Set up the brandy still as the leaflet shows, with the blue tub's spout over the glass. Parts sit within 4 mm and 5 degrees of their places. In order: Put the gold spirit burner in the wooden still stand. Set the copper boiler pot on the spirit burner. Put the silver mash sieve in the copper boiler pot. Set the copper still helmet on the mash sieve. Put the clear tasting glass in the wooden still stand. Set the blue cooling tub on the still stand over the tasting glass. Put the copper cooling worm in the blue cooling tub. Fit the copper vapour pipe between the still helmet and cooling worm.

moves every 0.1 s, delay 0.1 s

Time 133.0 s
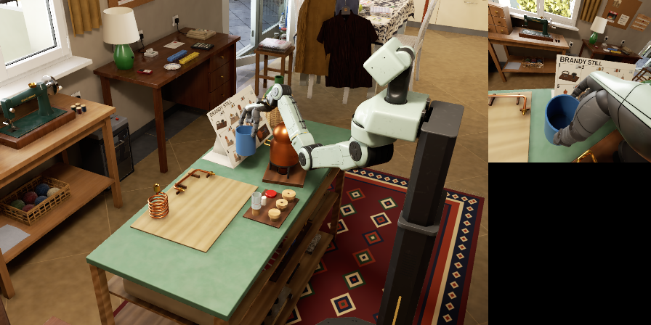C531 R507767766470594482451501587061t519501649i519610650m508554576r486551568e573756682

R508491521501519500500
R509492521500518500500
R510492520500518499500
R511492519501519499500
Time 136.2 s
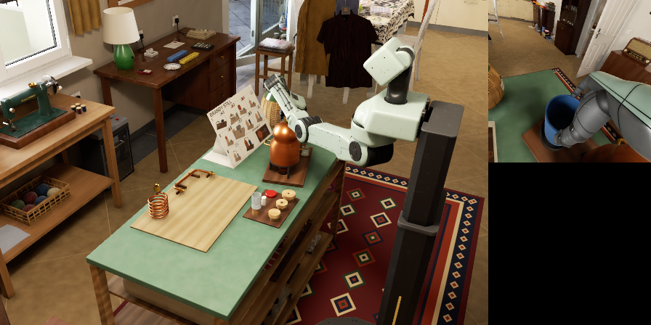C531 R563766799495594532599500515061t518501649i519610650m508554576r486552568e568730693

hold
R500500499t502518501
hold
hold
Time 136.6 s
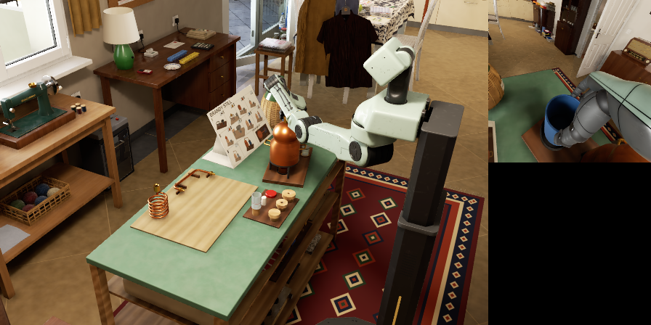C531 R563766799495594532599500515061t519501649i519610650m508554576r486552568e568731693

hold
hold
R499504500502500501500
R498508500503500502500
R499510500
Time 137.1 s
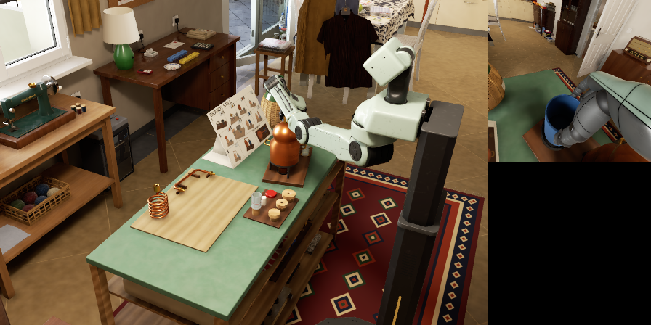C531 R563767799494594534599500515061t519501649i519610650m508554576r486552568e568732693

R500507500
R500507500
R500507500
R500504499
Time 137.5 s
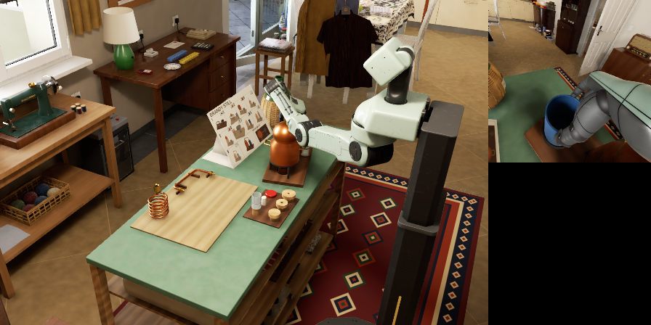C531 R562771799494594535599501515061t519501649i519610650m508554576r486552568e569734692

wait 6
R500501500t501509501i501491501
Rt499500500i500499500
Rt500499500i500501500
hold
Rt501500500i500501500
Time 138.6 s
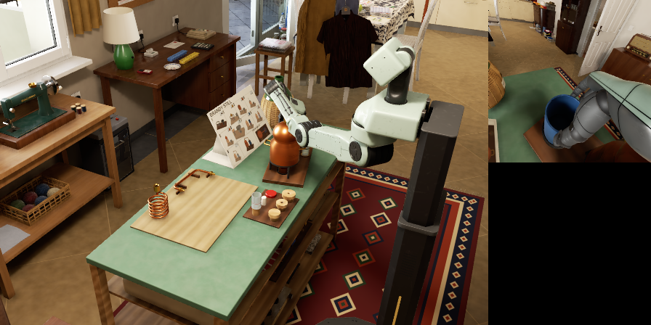C531 R562771799494594535599501515065t519499649i519612650m508554576r486552568e569735692

Rt500499500i500501500
Rt500495500i500506500m500500501r500500501
Rt500491499i500507500m500499506r500498505
Rt501491499i501508499m500498509r500497508
Rt501495499i501506499m500499510r500497508
Ri500504499m500500507r500499506
Rm500501505r500500504
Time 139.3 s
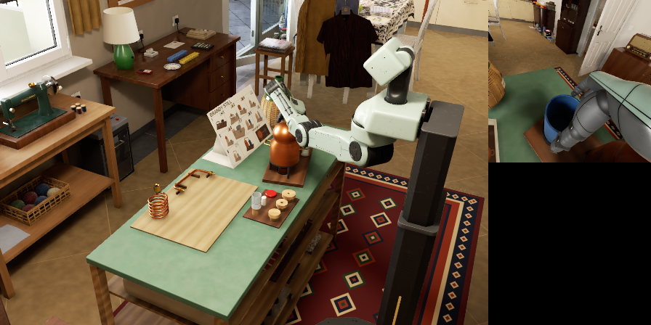C531 R562771799494594535599501515078t519489648i520621649m508552584r487549575e569735692

Rr500500503
hold
Rm500500501
hold
R500501500
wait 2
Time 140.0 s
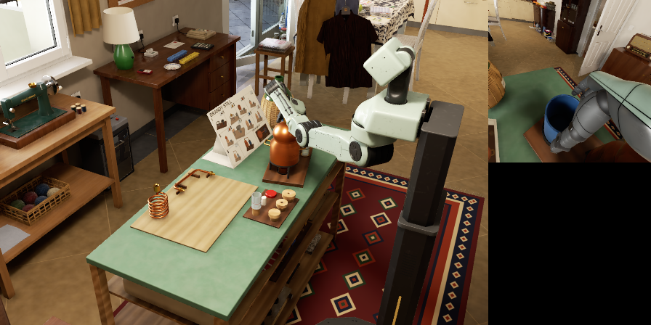C531 R562771799494594535599501515079t520489648i519623649m508553589r487548580e569735692

hold
hold
hold
hold
hold
hold
R501501500
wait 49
R500488496t500503501i500497501
R500475491t500508501i500492501
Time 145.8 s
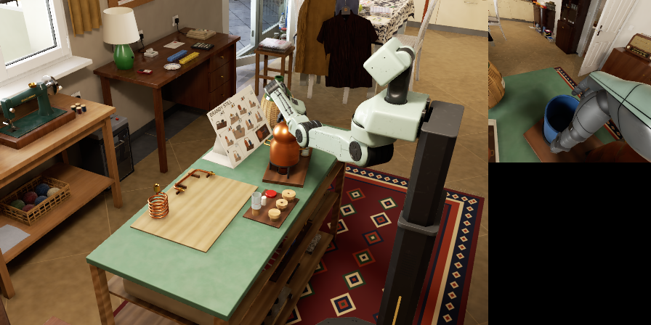C531 R563772799494594535599501515079t520489648i519623649m508553589r487548580e569735692

R498469487501499500500t500511501i500489501
R492469485501497501500t500512500i500488500
R477479485501494502500t500511500i500490500
R461492487502492503500t500511500i500490500
